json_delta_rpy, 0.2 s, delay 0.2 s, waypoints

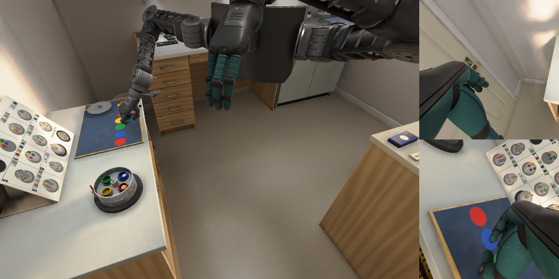R 289 -504 925, -7 -20 -98, 96 -29 -1, 7, tips 18 31 107, 18 63 108, 6 43 74, -10 40 66. L 520 81 1338, 0 0 -100, -100 0 0, 96, tips 15 12 123, 21 -106 124, 4 -106 125, -13 -107 122. Base. Camera 872 220 1537, -66 -34 -67, -42 91 -4

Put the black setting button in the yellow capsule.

{"right": {"position": {"x": -50.2, "y": -34.4, "z": 0.0}, "rotation": {"roll": 0.4, "pitch": -0.7, "yaw": 17.8}, "thumb": {"thumb_x": -0.1, "thumb_y": -1.2, "thumb_z": 0.3}, "index": {"index_x": 0.0, "index_y": -0.3, "index_z": -0.2}, "middle": {"middle_x": 0.0, "middle_y": 0.1, "middle_z": 0.2}, "ring": {"ring_x": 0.0, "ring_y": -0.1, "ring_z": -0.2}}, "left": {"position": {"x": 0.0, "y": -0.2, "z": 0.1}}}
